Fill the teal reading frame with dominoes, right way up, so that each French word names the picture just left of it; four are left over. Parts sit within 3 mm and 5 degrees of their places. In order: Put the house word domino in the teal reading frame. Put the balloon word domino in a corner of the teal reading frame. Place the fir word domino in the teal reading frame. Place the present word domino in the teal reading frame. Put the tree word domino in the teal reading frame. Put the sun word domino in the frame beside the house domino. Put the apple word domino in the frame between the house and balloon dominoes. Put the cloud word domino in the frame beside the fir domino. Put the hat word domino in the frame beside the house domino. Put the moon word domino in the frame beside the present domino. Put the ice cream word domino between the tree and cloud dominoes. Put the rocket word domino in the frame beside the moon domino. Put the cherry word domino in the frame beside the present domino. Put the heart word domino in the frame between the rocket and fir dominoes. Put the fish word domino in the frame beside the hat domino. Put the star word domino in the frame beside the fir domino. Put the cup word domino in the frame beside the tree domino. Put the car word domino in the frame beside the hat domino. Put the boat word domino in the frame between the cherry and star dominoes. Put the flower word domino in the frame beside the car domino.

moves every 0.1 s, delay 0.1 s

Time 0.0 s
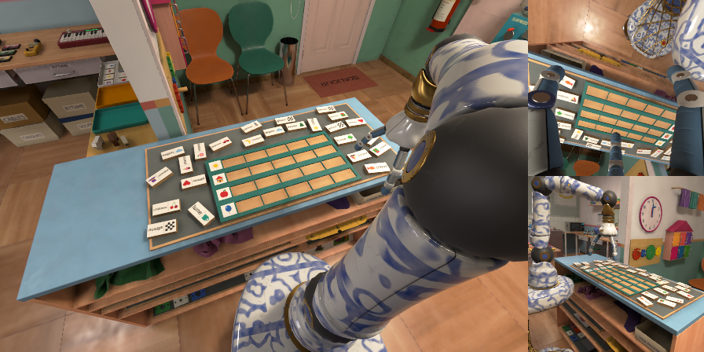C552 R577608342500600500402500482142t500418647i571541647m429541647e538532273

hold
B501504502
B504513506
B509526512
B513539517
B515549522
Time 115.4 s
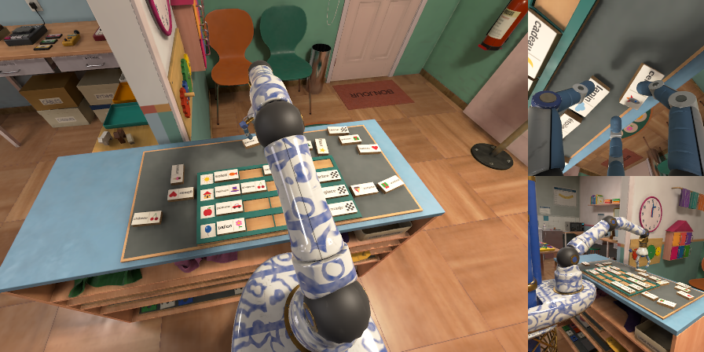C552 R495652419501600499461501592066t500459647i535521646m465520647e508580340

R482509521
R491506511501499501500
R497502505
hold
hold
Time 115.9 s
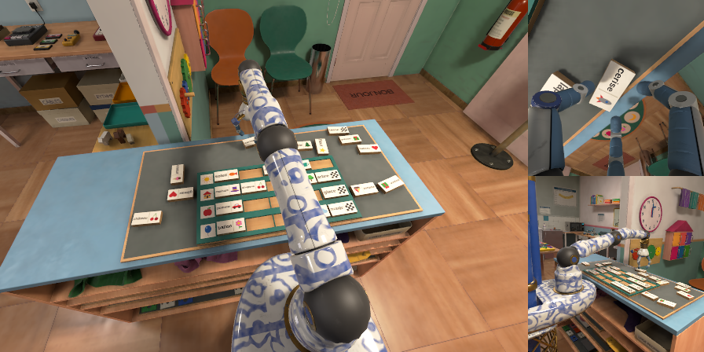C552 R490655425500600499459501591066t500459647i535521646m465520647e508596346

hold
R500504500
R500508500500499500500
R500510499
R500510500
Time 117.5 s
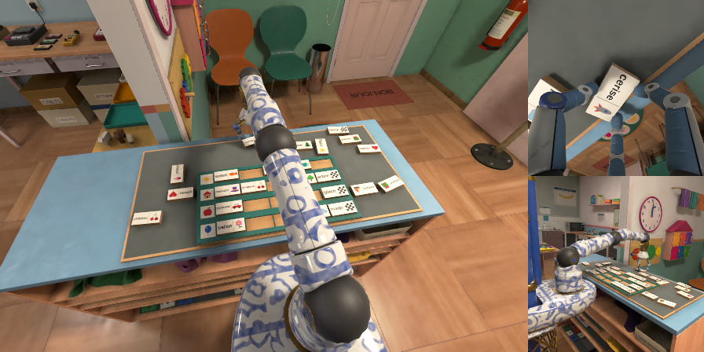C552 R490661425500600500458500591054t500464647i529519647m471518647e508596346

Rt500512496i489491496m510490496
Rt500514496i490491496m511490496
R500498500i493491497m508491497
R500494500m507490497
R500489500i495490497m506490497
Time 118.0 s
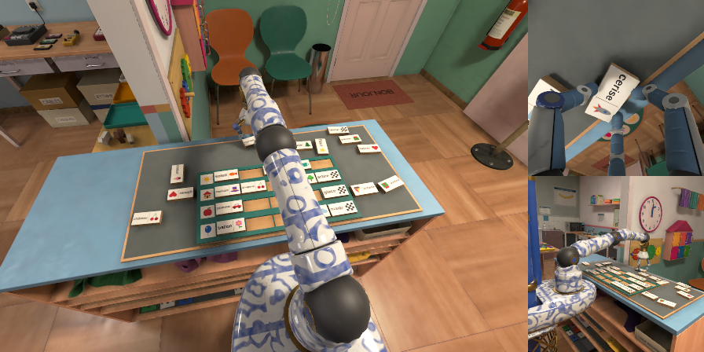C552 R490660425500600500458500591048t500464647i525517645m475517646e508596346

R500484499
R502482495i496490497m505489497
R505481487500502500500i491493497m509492496
R510483476500503500500
R516486464500505500500e493438466
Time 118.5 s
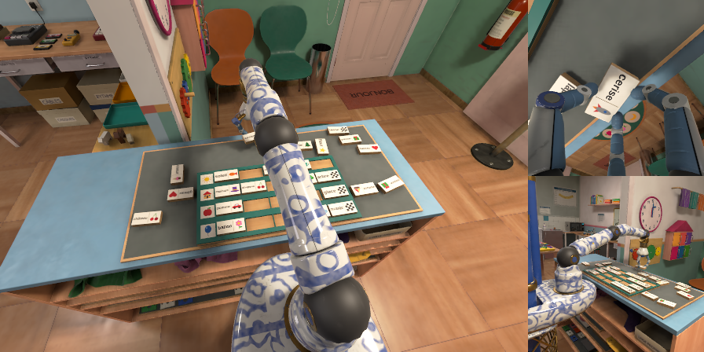C552 R492651420500600500461500592046t500464647i522518645m478517645e507581340

R520491455500506500500i495491497m506492497
R523496448499507499500i498491498m503492498
R523500446499507499500
R523501447499507499500
R523502447499507499500i498491498m502491498
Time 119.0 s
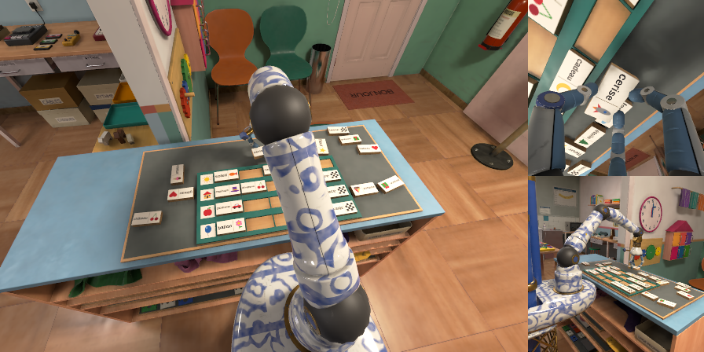C552 R504649391500600501473499596044t500464647i521517644m479517644e508554319

R524505448499507500500
R522507452499506500500
R518508460498505499500i499490498m502490498
R513507471498504499500
R507506484
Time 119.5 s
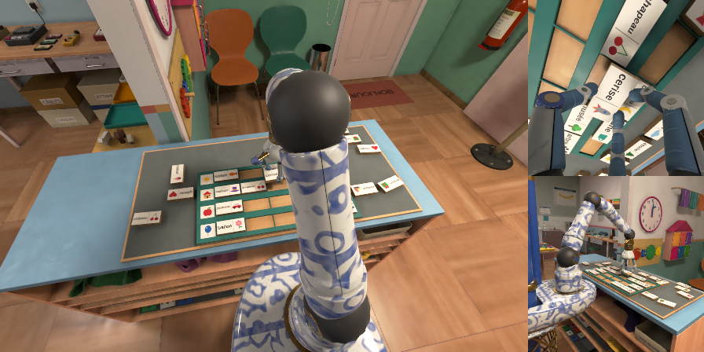C552 R513653371500600501481499598044t500464647i521516644m479516644e514543305

R504504493
Ri499490498m501490499
hold
hold
R500503500500500501500
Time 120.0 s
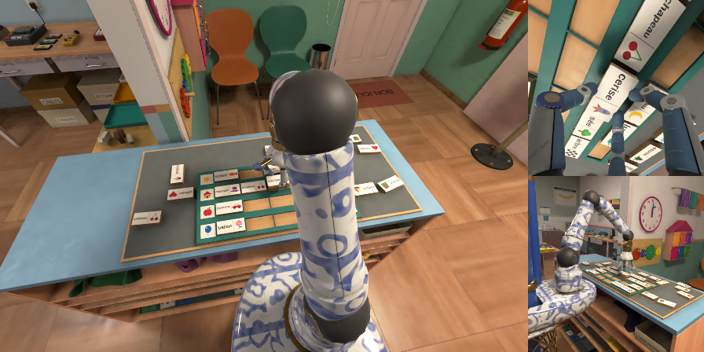C552 R514654369500600500482500598044t500463647i521516644m479516645e514543304

R500506501500500503500i500490498m500490498
R500508501500499503500
R501508500
R500508499500500501500
R500507500i501490499m499490499
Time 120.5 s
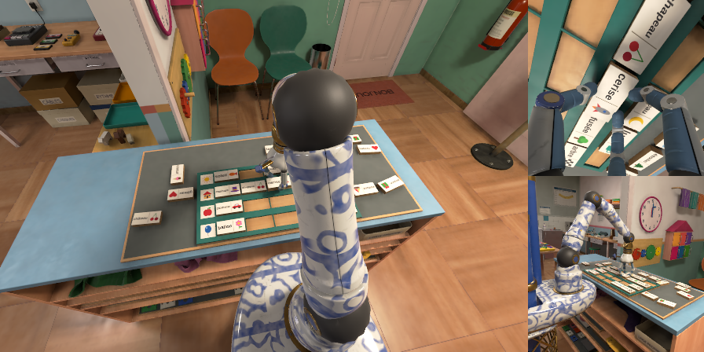C552 R514658370496600500481500598044t500463647i521516644m479516645e515544307

hold
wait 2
Rt500509498i500496499m501496499
R500499500t500502500i500499500m500499500
Rt500499500i501500500m499500500
Rt500499500i502500500m498500500
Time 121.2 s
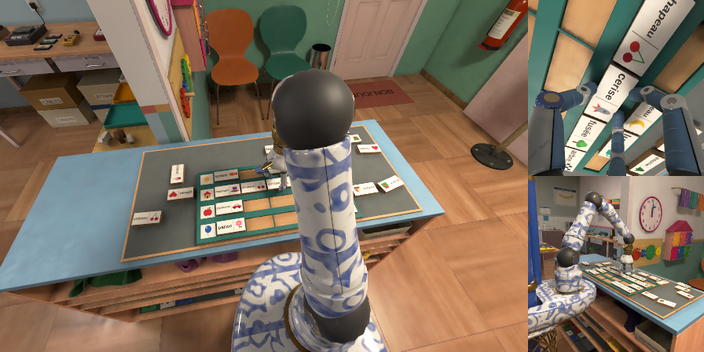C552 R514659370496600500482500598046t500461647i521517645m479517645e515544307

Rt500498499i503501500m497501500
Ri503501500m497501500
R500497500t500495500i509504501m490504501
R500495500t500496500i510503501m489503501
R500491500t500499500i509502501
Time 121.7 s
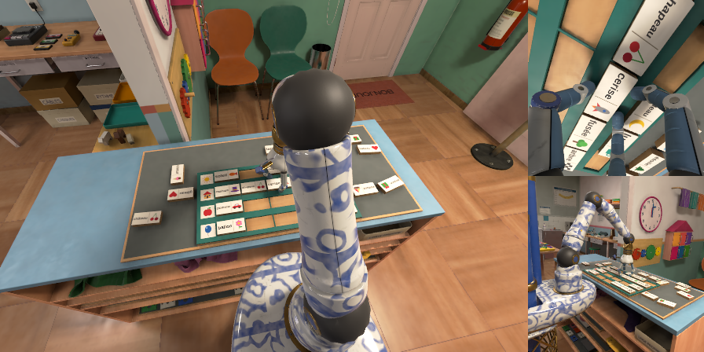C552 R514657370496600500482499598060t500457647i529519645m470520646e515544307

R498487500500501500500t500502500m495501501
R490485501500505500500t500503500i503501501
R480486502499510500500m498500500e489500493
R465489504499518499500m499500500e481503496
R453493505499524499500e476506499
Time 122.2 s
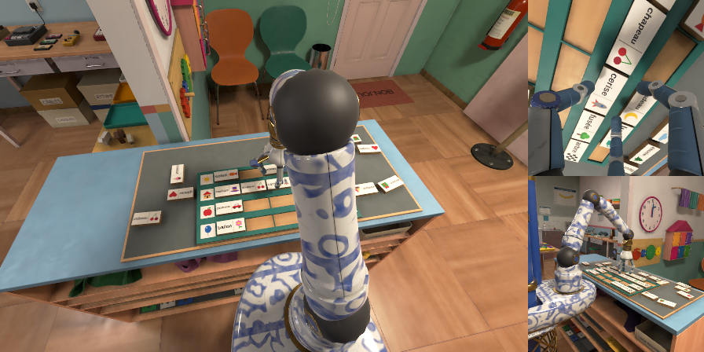C552 R505651371497600500497500600066t500459647i535521647m465520647e511543303

R445496506499528499500
R442499507499530500500
R441500507499530500500
R441500506499531500500
R440500506500531500500
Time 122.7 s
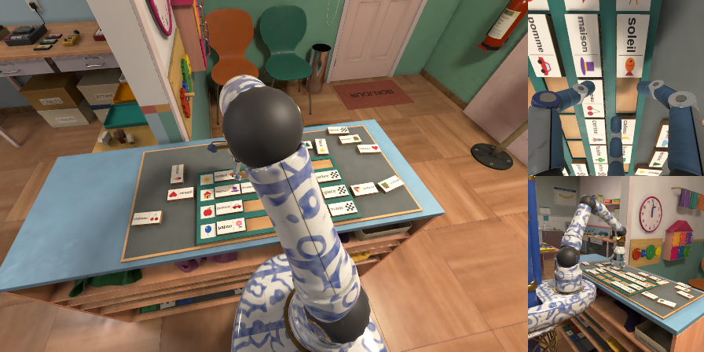C552 R478650374498600499543502590066t500459647i535521647m465520647e495550304

R441500507500531500500
R441501507500531500500
R441502507500531500500
R441505507500530500500
R444508507500529500500
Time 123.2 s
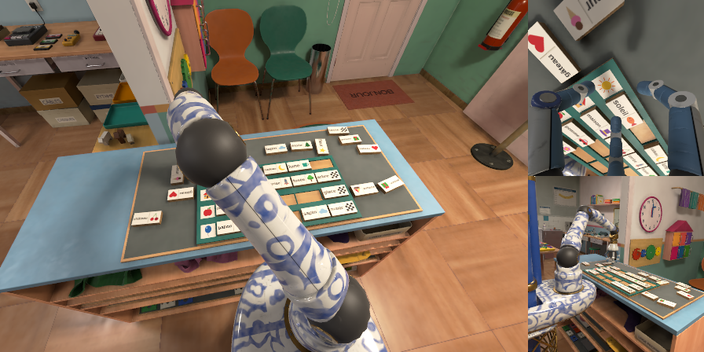C552 R446650377500600500585500552066t500459647i535521647m465520647e478566307

R451510506500526500500
R461510505500521500500
R476508504500513501500
R488506503500507501500
hold
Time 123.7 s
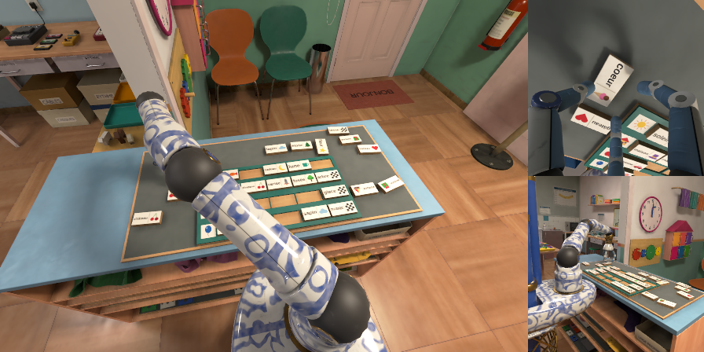C552 R426655380500600500598500518066t500459647i535521647m465520647e470582313

hold
hold
hold
R500504500
R500508500
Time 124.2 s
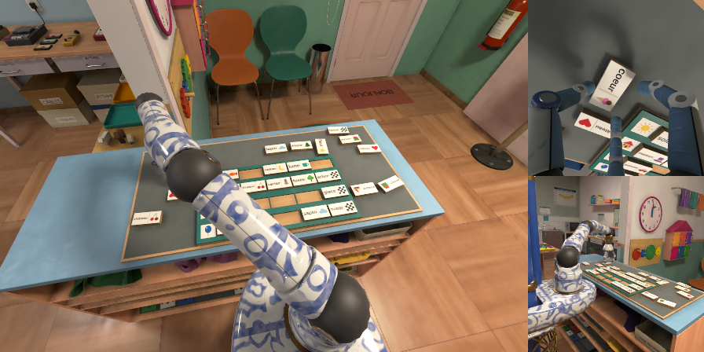C552 R425656380500600500599500517066t500459647i535521647m465520647e470582313

R500510500
R500510501501499500500
R500509500
R500507500
R500503500
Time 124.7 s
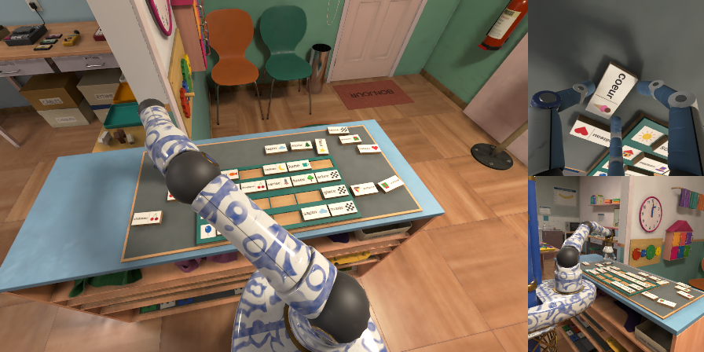C552 R425661380500600500598500518066t500459647i535521647m465520647e469584313

hold
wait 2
Rt500503500i498498500m502499500
Rt500509500i493495500m507496500
Rt500512500i490494500m510494500
Rt500505500i490494500m510494500
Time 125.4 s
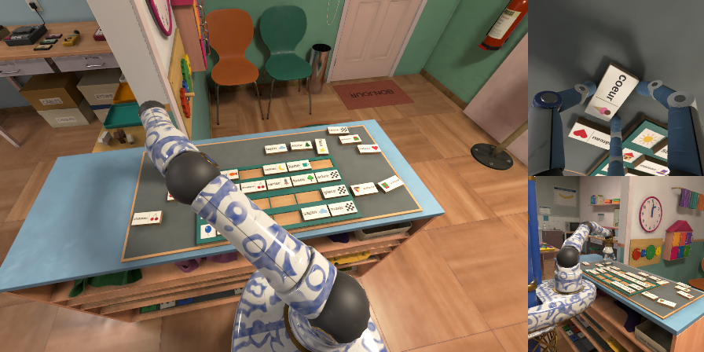C552 R425661380500600500598500518058t500463647i532519647m468519647e469584313

Rt500504498i497497498m503497498
Rt500509496i494494496m506494496
Rt500513495i491492495m508492495
Ri492492497
Rt500512497i494491498m506492498
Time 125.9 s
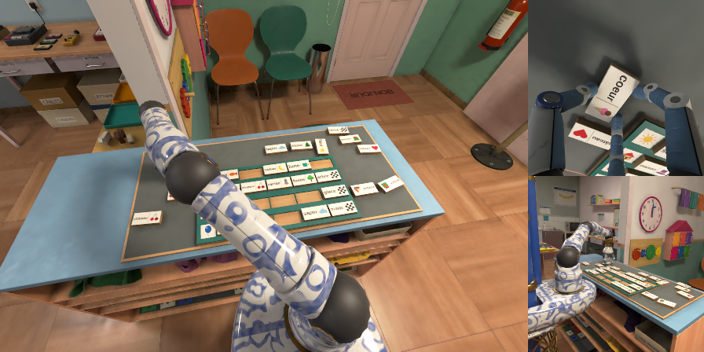C552 R425661380500600500598500518050t500464646i526518645m474518645e469584313

R500496500t500511497i492493497m508493497
R500492500
R501487500e500497497
R503483499500499500500
R511481497500495500500
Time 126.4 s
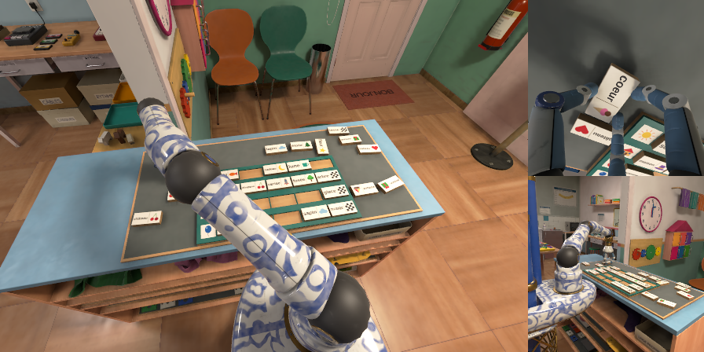C552 R426657380500600501598500518047t500464646i524518645m476517644e469582312

R523481496500491500500
R539485493500485500500
R552489490500480500500
R561494487500476499500
R565497486500474499500
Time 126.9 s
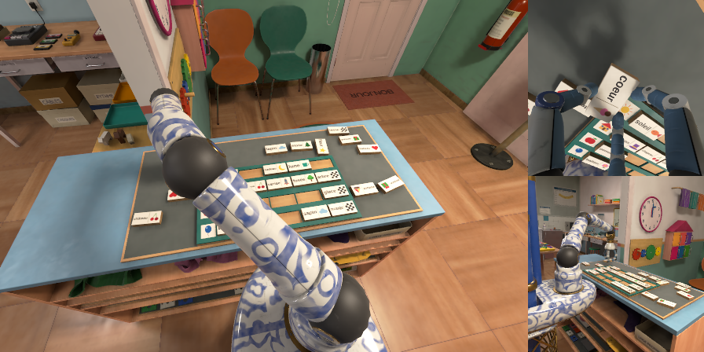C552 R444650377499600501591500542047t500464646i523518645m476517644e479562304

R567499486500473499500
R568500486500473499500
R567500486500473499500
R567499487500474499500
R568499487500474499500e534481493
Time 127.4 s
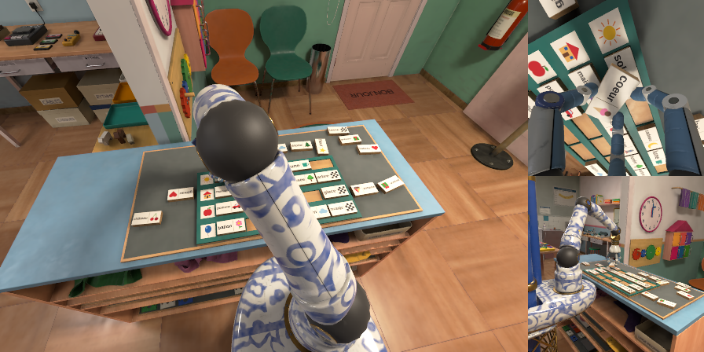C552 R479650369499600501560500580047t500464646i523518645m476517644e499546299

R568500487499473499500
R567500487499473499500
R567501488500474499500i495492498m505492498
R567503488500474499500
R565505488500474499500
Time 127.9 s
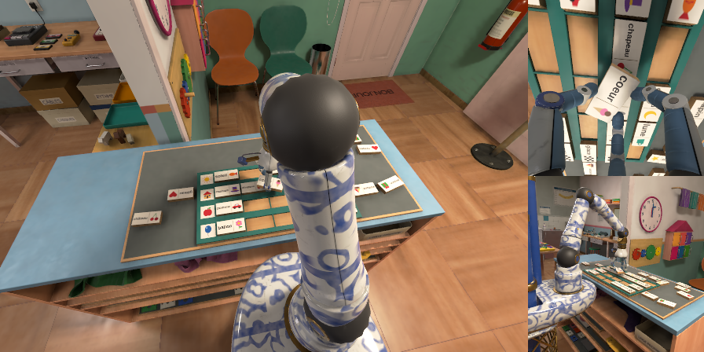C552 R514650362499600501515500599047t500464646i523517645m476517644e517538296

R557507489500478499500
R546508491500482499500
R529507495500489499500
R515505498500494499500
R506502499
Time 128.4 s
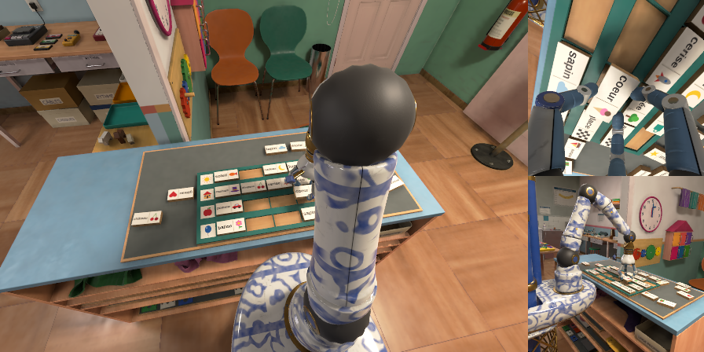C552 R537654357499600500483499599047t500464646i523517645m476517645e524538297

hold
hold
hold
R500503500499500499500
R500507500
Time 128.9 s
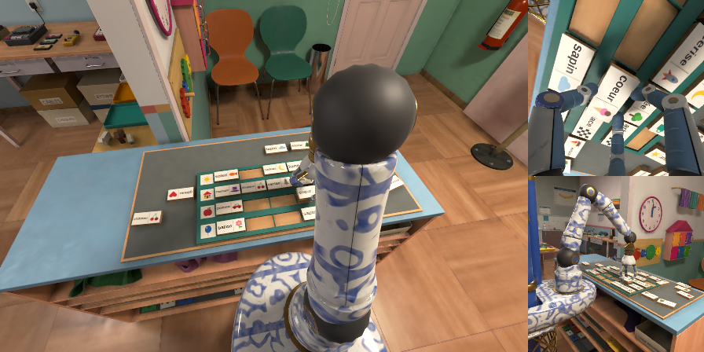C552 R538654357500600500482500598047t500464646i523517645m476517645e524538298

R500509501499500500500
R500508500499500500500i496491498
R500507500
R500506500i494493497m505493498
R500504500
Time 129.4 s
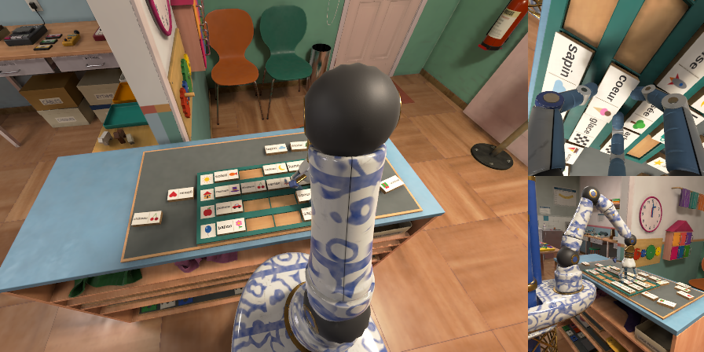C552 R539659357500600498482502598047t500464646i523517645m477517644e523540301

hold
hold
hold
Rt500509498i497495498m504495498
R500499500t500503500i499498500m501498500
Rt500499500i501500500m499500500
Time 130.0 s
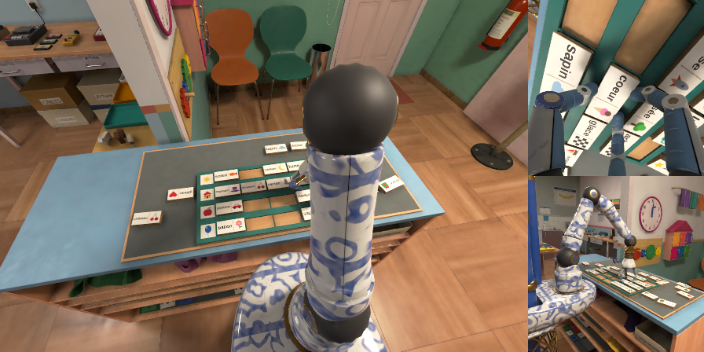C552 R538659357500600498482502598047t500463647i523517644m477518645e523540301

Rt500499500i501501500m499501500
Rt500499500i502501500m498501500
R500498500t500498500i503501500m497501500
R500489500t500496500i507503501m493502501
R500480500t500496500i508502501m492502501
